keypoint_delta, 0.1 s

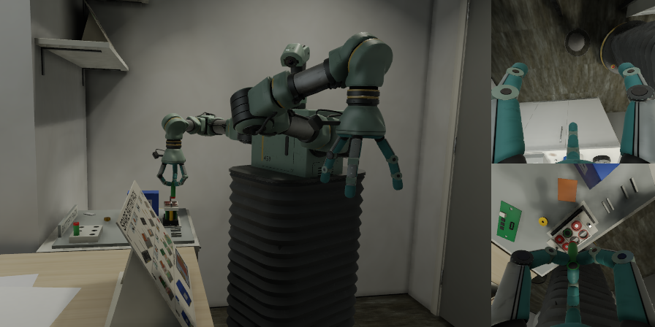R -274 309 1579, 0 100 0, 84 0 54, 13, tips 0 -15 131, 13 7 132, -12 7 131. L 220 136 780, 0 100 0, -60 0 80, 142, tips 0 82 147, 71 -41 147, -71 -41 147. Base. Camera 470, 0 13 99, 100 -3 0

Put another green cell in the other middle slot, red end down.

R504516503512499507490499493t500510494i487492490m513493491 L499500500501499500501499500 B500500500
